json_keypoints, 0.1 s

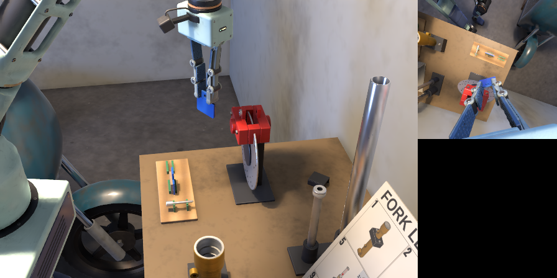R 409 -298 255, 1 0 -100, 67 74 0, 23. Base. Camera -498 -380 810, 80 7 -60, 8 -100 -1
{"arm": {"points": [408.3, -297.8, 375.5, 394.6, -313.8, 255.4, 423.3, -282.0, 255.5]}, "base": [0.0, 0.0, 0.000]}

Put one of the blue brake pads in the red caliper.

{"arm": {"points": [407.0, -328.6, 396.5, 397.1, -332.3, 276.5, 415.4, -324.4, 276.4]}, "base": [-0.1, 0.0, 0.000]}
